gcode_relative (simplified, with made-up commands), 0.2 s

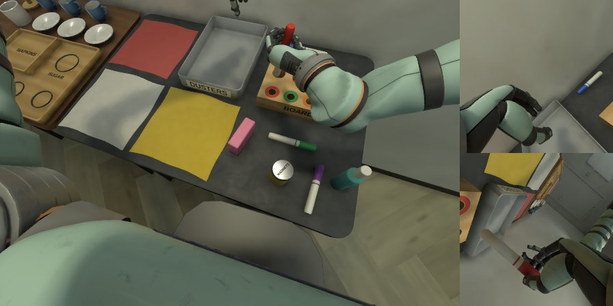R 535 28 209, 99 5 -14, -5 100 5, 14, tips 13 26 105, 18 52 105, 3 53 105. L 638 157 202, 13 -12 -98, -98 11 -14, 30, tips 13 -18 104, 17 -61 105, 3 -61 105. Base. Head 17 57. Camera 155 21 484, 34 16 -93, 29 -96 -6

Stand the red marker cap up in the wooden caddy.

T1 G91 G1 X-6.2 Y3.3 Z-10.4 A-2.2 B-1.9 C2.6 S0.5
T2 G91 G1 X-0.4 Y0.0 Z0.2 A0.0 B0.0 C0.0 S30.5
